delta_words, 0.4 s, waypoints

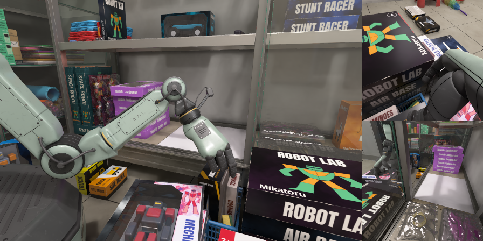R 127 299 547, 36 88 32, 38 17 -91, 46, tips 20 11 148, 20 101 150, 8 52 89, -14 49 79. Camera 613, 0 29 96, 100 0 0

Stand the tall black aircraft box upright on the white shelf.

R left 11 up 8 away 11 tipnear 4 ccw 15 tipright 8 open 15t500489500i500512500m500500500r500500499
